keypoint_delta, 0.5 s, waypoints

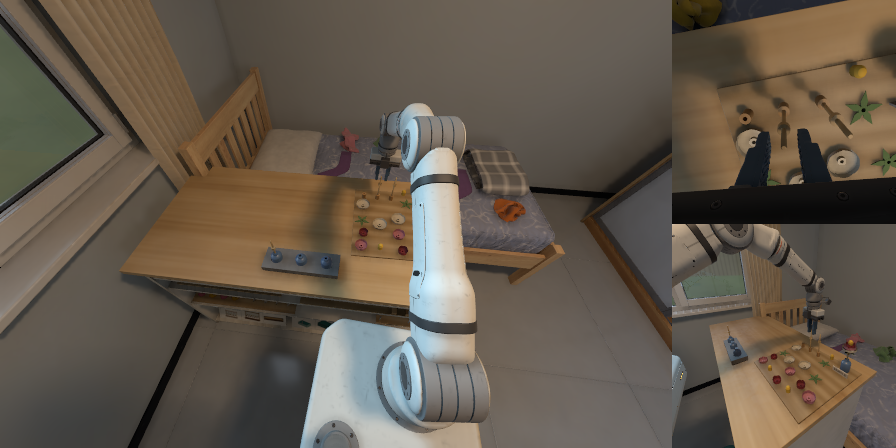R 185 625 722, 0 100 0, 98 0 -20, 26. Base. Camera 757, 0 79 61, 100 0 0

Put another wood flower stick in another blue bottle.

R499517500525500494475500505
